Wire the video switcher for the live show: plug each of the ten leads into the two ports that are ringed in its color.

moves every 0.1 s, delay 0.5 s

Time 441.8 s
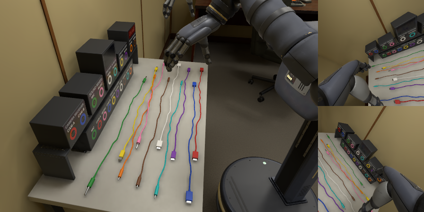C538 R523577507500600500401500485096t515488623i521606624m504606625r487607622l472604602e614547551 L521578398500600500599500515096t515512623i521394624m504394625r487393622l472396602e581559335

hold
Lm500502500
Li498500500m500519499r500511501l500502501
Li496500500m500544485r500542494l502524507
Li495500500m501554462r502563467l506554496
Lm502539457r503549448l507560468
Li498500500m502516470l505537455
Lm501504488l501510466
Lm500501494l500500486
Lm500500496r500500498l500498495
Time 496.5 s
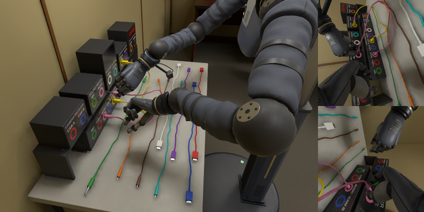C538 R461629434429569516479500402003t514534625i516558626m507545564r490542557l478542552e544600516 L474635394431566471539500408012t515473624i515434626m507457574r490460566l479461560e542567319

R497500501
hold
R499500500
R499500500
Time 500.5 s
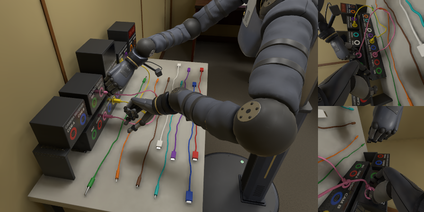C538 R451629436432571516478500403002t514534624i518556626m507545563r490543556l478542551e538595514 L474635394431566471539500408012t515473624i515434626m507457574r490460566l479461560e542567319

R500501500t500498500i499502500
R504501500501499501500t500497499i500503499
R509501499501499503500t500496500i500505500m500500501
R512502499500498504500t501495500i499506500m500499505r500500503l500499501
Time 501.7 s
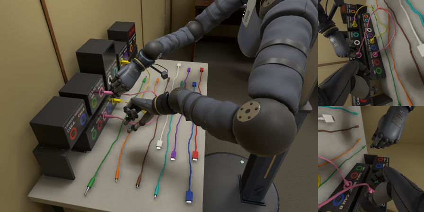C538 R457629435427566514481500402012t515528624i516565626m506543570r490542561l479540555e542598516 L474635394431566471539500408012t515473624i515434626m507457574r490460566l479461560e542567319

Rt500505500i500494500
Ri500494500
Rt500504500i500494500
Rt500504500i501494500
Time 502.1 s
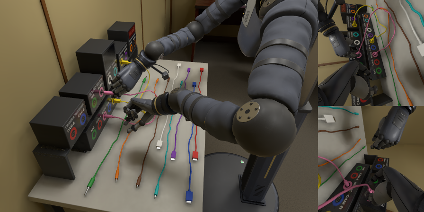C538 R458629435426566514481500402011t515528624i516565626m506543574r490540565l479538558e542599517 L474635394431566471539500408012t515473624i515434626m507457574r490460566l479461560e542567319

Rt500504500i501493499
Rt500504500
R500499500t500501500
Rt501508498i502490497m500500499r500500499l500500499
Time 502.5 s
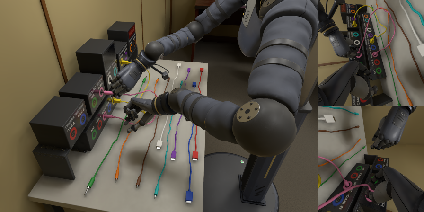C538 R458629435426566514481500402003t515533624i516559626m506543574r490540566l479539559e543599516 L474635394431566471539500408012t515473624i515434626m507457574r490460566l479461560e542567319

R498499501t502514495i503484494m500500497r500500497l500500497
R496499501t502518493i504480492l501500497
R495499502i503481492m500500497r500500497
R494499503500500500500m500500497r500500497l501501498
R492500504m500500497r500500497l501500498
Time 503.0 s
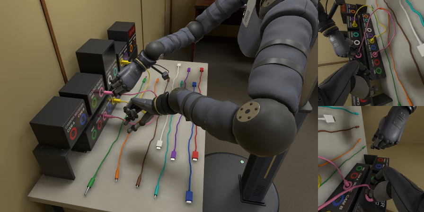C538 R458629435426566514481500402000t515536625i516554626m506543574r490540566l479539560e542599516 L474635394431566471539500408012t515473624i515434626m507457574r490460566l479461560e542567319

R491500504m500500497r500500497l500500498
R490500505m500500497r500500497l500500498
R489499507
R489499507m500500497r500501498l500501498
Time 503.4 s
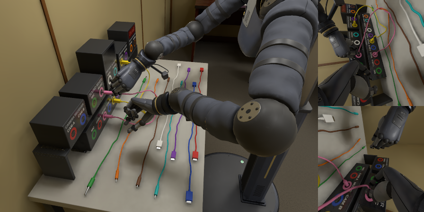C538 R457629435426566514482500402000t516536624i516552626m506543571r490540563l479539557e542598516 L474635394431566471539500408012t515473624i515434626m507457574r490460566l479461560e542567319

R488499506
R487499508
R488498509m500501498r499501499l500501499
R488498509
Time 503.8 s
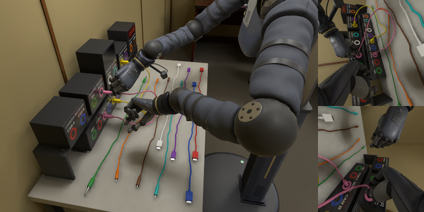C538 R456629435426566514482500402000t516536624i516552626m506543567r490540560l479539554e541598516 L475635394431566471539500408012t515473624i515434626m507457574r490460566l479461560e542567319

R487498508
R488500509m500501499r500501499l500501499
R489501510
R490502509
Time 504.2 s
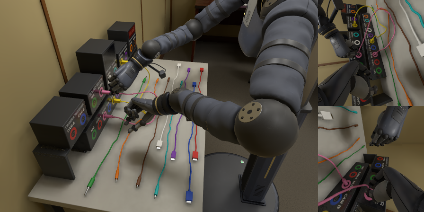C538 R455628436426566513482500402000t517537624i516553626m506544565r491541558l479540552e540597516 L475635394431566471539500408012t515473624i515434626m507457574r490460566l479461560e543567319

R490503507
R490502508
hold
R490501509
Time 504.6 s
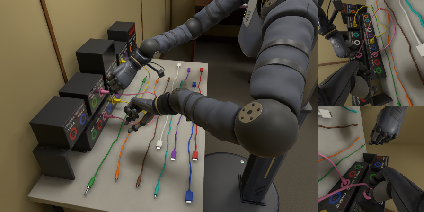C538 R453628436426566513482500402000t520538624i516553626m506545563r490542557l478542551e539596517 L475635394430566471539500408012t515473624i515434626m507457574r490460566l479461560e542567319

hold
hold
R495501505500501500500t497514495i503483493m500499501l500500501 L499500501
R499500501500500500500t496504498i501495497m500500502r500498502l501498504 L499499500
